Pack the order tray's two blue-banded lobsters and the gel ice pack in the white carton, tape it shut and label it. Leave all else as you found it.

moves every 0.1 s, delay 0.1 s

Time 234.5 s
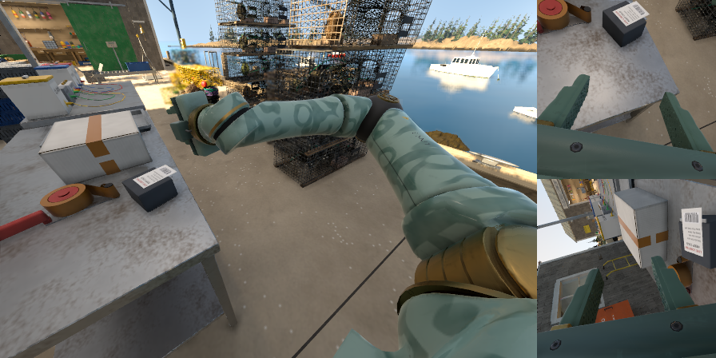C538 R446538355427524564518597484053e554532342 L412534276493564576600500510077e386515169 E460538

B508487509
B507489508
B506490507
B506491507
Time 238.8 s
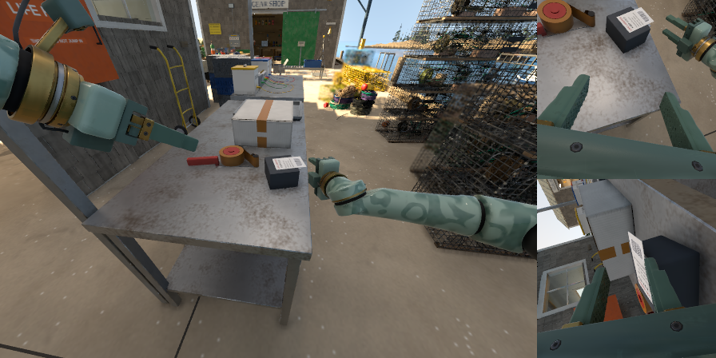C538 R535584379482524595505597476039e605555289 L461534322543564563583500444077e374515257 E500538

hold
hold
hold
R499502512503500501500
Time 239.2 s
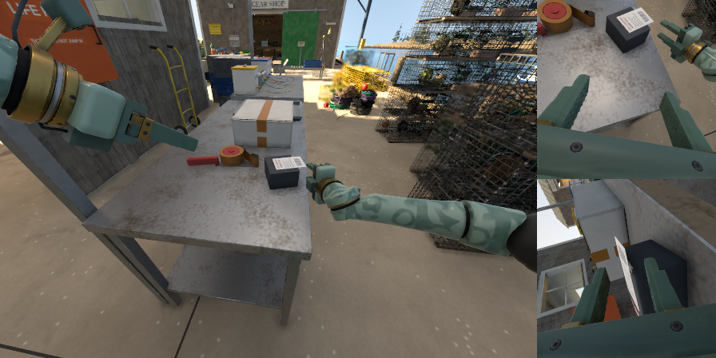C538 R535589381482524595505597476039e603558290 L461534322543564563583500443077e374515257 E500538

R498504525507500501500
R496505528507500501500
R496503526506500501500
R496501525506500501500
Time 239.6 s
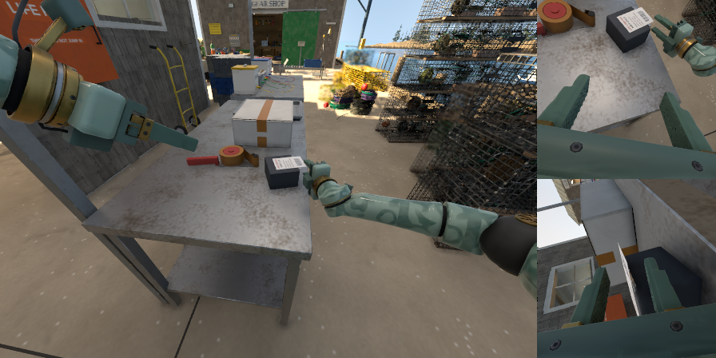C538 R534591391481516597503599484039e598562291 L461534322543564563583500444077e374515257 E500538

R496501524505500501500e479506509
R497501514
R499499504
hold
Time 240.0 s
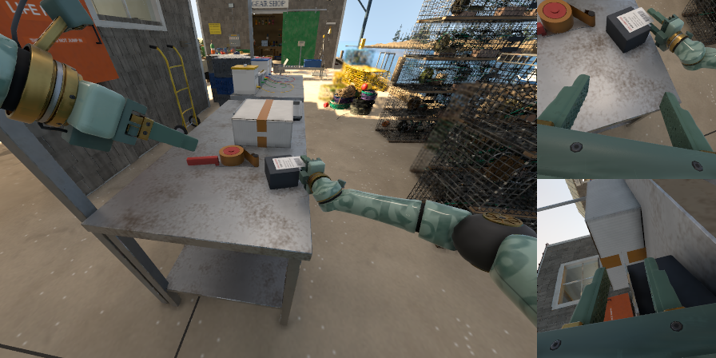C538 R533591398481511598502599489039e590565294 L461534322543564563583500444077e374515257 E500538

hold
R499499500501500500461
hold
R500500499
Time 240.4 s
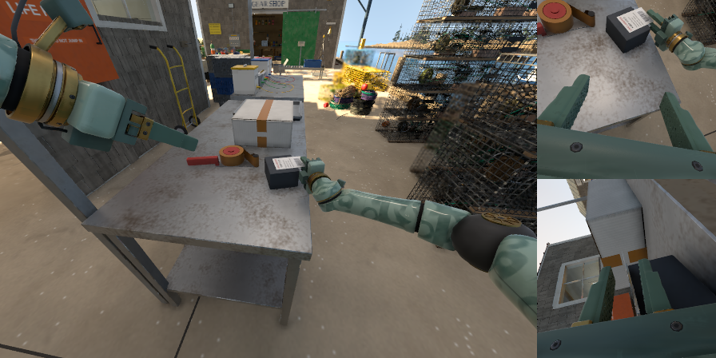C538 R533591399481510598502599490012e590565294 L461534322543564563583500443077e374515257 E500538

hold
R501501499499500500500
hold
hold
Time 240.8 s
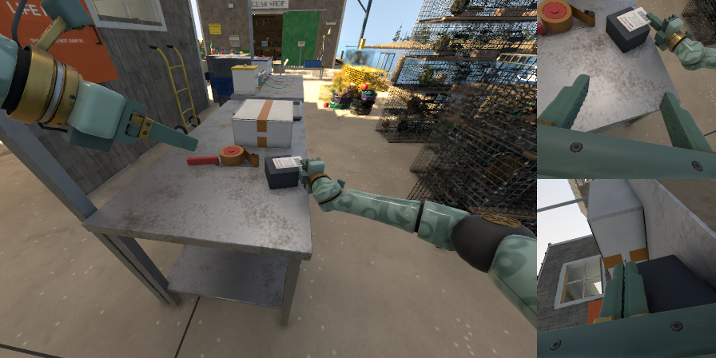C538 R533591399481510598502600490000e590565295 L461534322543564563583500443077e374515257 E500538

R501486499
R501471499
R500463499
R499464499e505476503
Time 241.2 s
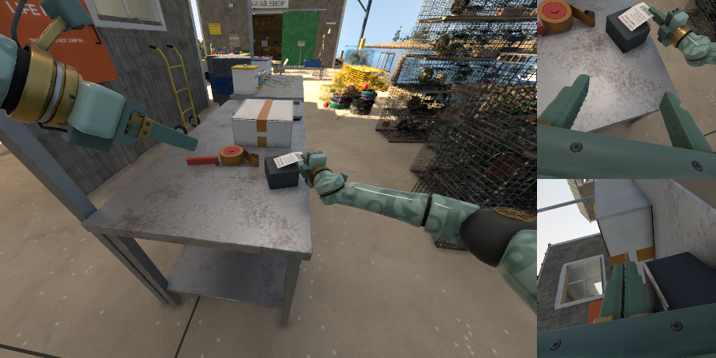C538 R533583399481510598502599490000e592562295 L461534322543564563582500443077e374515257 E500538

R501464500e505475503
R503464500500501500500
R508464499500503500500
R516467498500505500500
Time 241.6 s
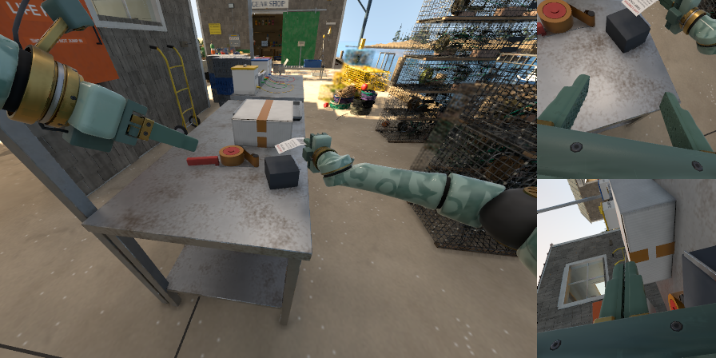C538 R534567399483510598502599490000e594552296 L461534322543564563582500443077e374515257 E500538

R528473497500508500500
R537480495500510500500e516488492
R543487494500512500500e518492490
R546491494500513500500e516497490
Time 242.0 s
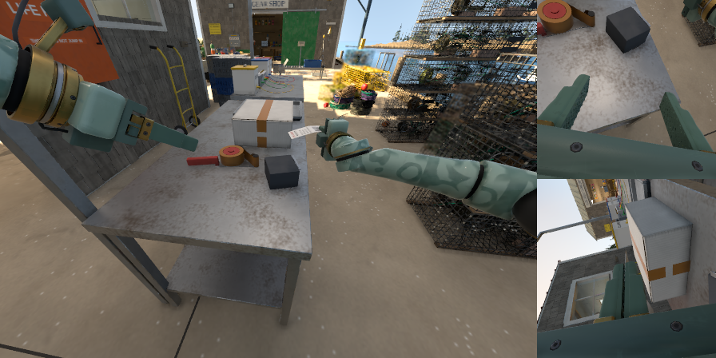C538 R547557397495511599500599489000e600545293 L461534322544564563582500443077e374515257 E500538

R547493494500514499500e515498490
R546493494500514499500e514498490
R547493494501514500500e513499490
R546493493501513500500
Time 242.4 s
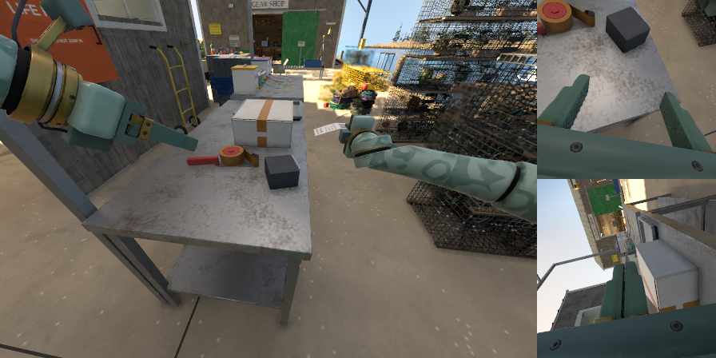C538 R565554395513511599499599489000e607544289 L461534322544564563582500443077e374515257 E500538

R547493492500514500500
R547493493500514500500
R547493493500514500500
R543493493500513500500e508496493
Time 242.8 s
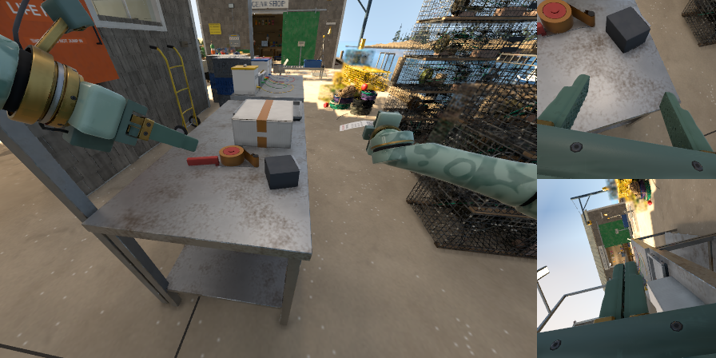C538 R586552392533510594497599490000e613544284 L461534322544564563582500443077e374515257 E500538

R527495495500508500500
hold
hold
hold
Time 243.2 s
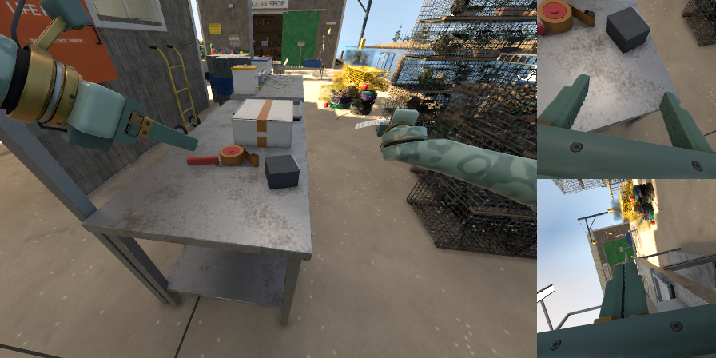C538 R597550390544511589495599490000e615543282 L461534322543564563583500443077e374515257 E500538

hold
B501500501
B503500503
B505499506
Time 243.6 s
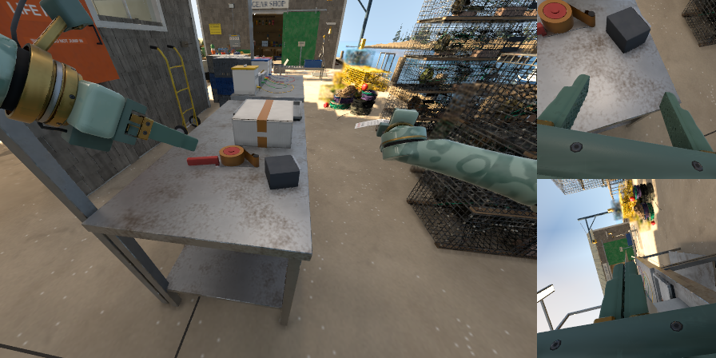C538 R597550390544511589495599491000e615543282 L461534322543564563583500444077e374515257 E500538

B508499508
B510499510
B511499512
B513499515
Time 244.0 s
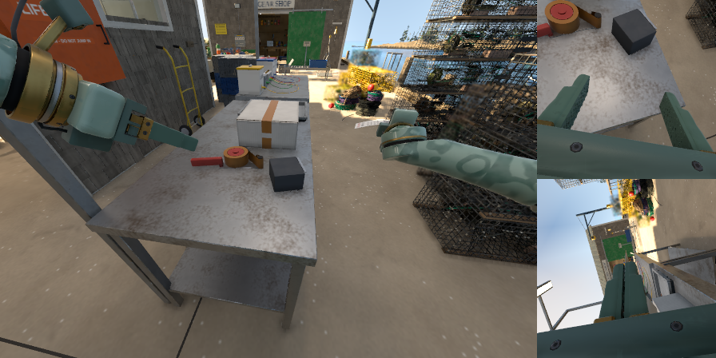C538 R597550390544511589495599490000e615543281 L461534322543564563583500444077e374515257 E500538

B515499516
B517499518
B518498519
B519498520
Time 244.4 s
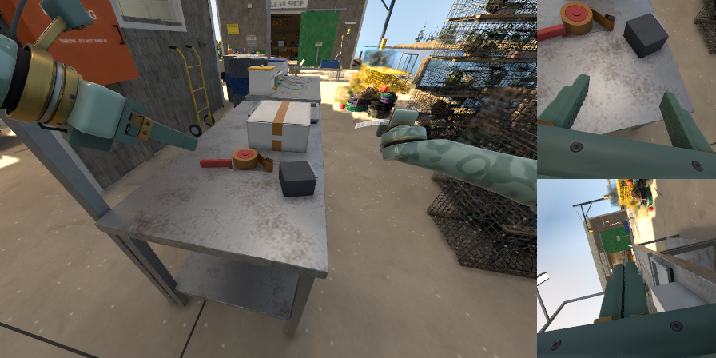C538 R597550390544511589495599490000e615543280 L461534322543564563583500444077e374515257 E500538

R501499499 B520498522
B521498523
B521498523
B521499523
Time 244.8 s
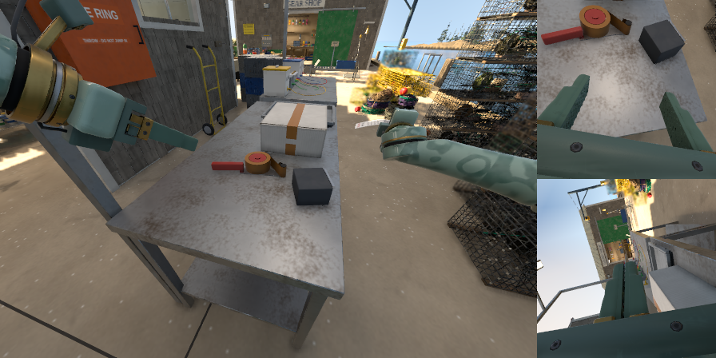C538 R597550390544511589495599490000e616543280 L461534322543564563583500444077e374515257 E500538

B522499524
B522498523
B521498523
B521498523
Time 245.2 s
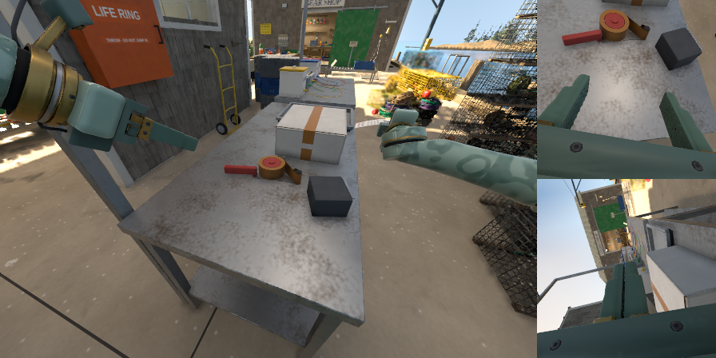C538 R597550390544511589495599490000e616543280 L461534322544564563583500443077e374515257 E500538

B520498522
B519498520
B518499519
B517499518
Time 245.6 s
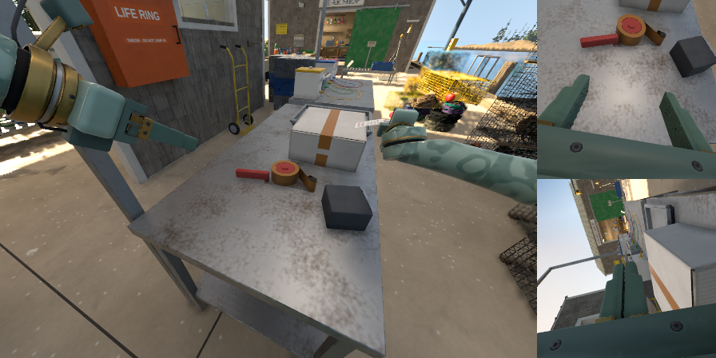C538 R597550390544511589495599490000e615543280 L461534322543564563582500443077e374515257 E500538

B515499516
B513499514
B511499512
B510499510
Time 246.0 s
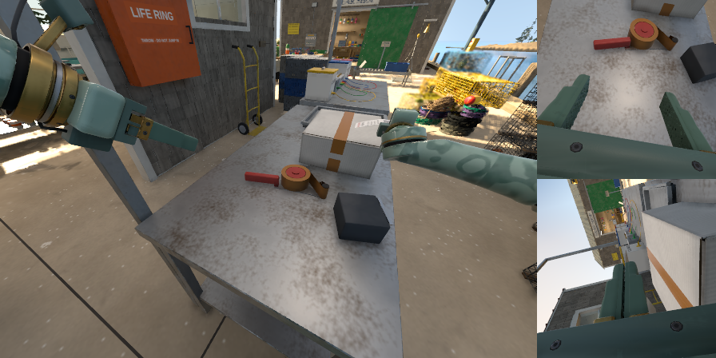C538 R597550390544511589495599490000e615543282 L461534322543564563582500443077e374515257 E500538

B508499508
B505499506
B503499504
hold
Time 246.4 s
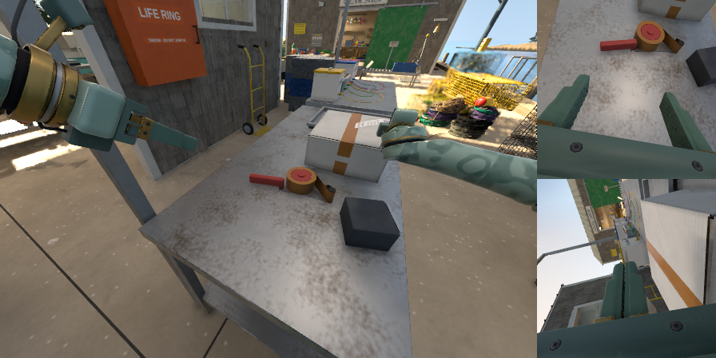C538 R597550390544511589495599490000e615543282 L461534322543564563582500443077e374515257 E500538

hold
hold
R508507516
R515515531500501500500
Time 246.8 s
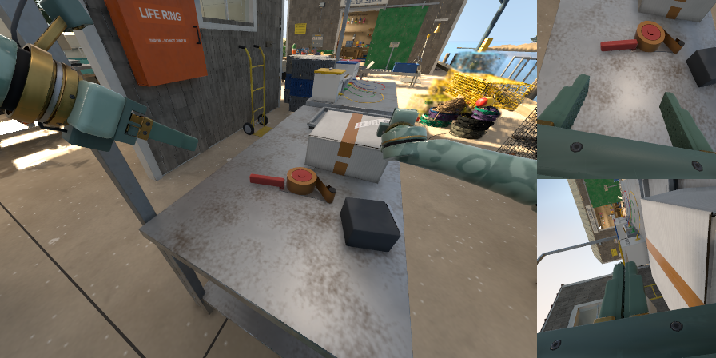C538 R597550390544511589495599490000e615543282 L461534322543564563583500443077e374515257 E500538

R516521531500501500500
R514522521500501500500
R512523510
R510524502
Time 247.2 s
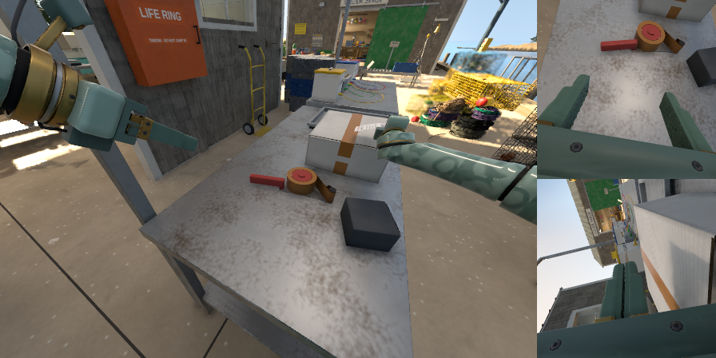C538 R605559403546511588495599490000e608546288 L461534322543564563583500444077e374515257 E500538

R509523498e502507498
R507520496
R504511497
hold
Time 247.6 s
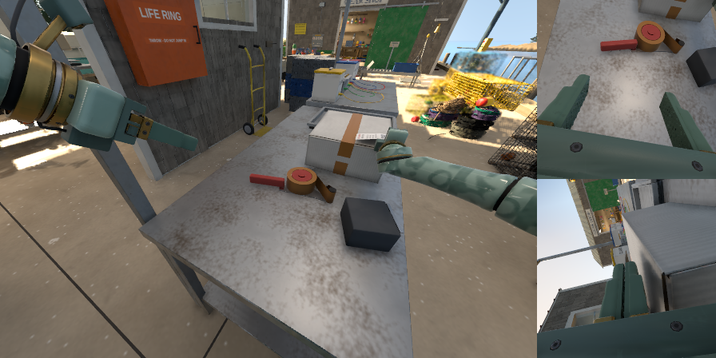C538 R608568402545511588495599491000e608550287 L461534322543564563583500443077e374515257 E500538

hold
hold
R501497500501500500515
R502495501500500498529
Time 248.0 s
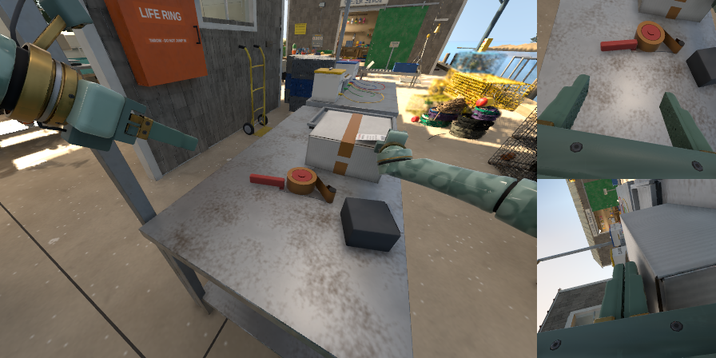C538 R608569402545511588495599491001e609550287 L461534322543564563583500443077e374515257 E500538

R500494502494499490500
R498497503488498481514
R496495504486497477500
R497499504484496476513
